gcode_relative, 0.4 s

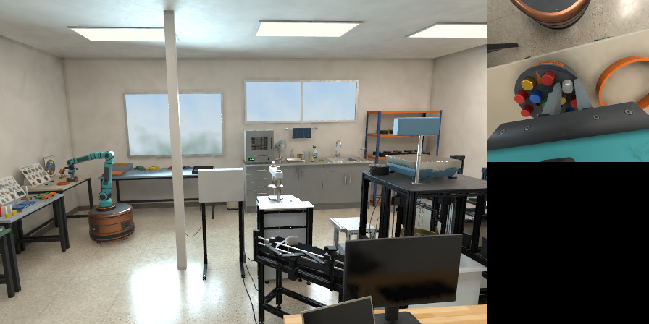R 471 -134 60, 0 0 -100, 26 97 0, 25. Base. Camera -508 4426 897, -33 -93 -16, -94 33 -1

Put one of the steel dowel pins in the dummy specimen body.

G91 G1 X14.7 Y-23.4 Z68.3
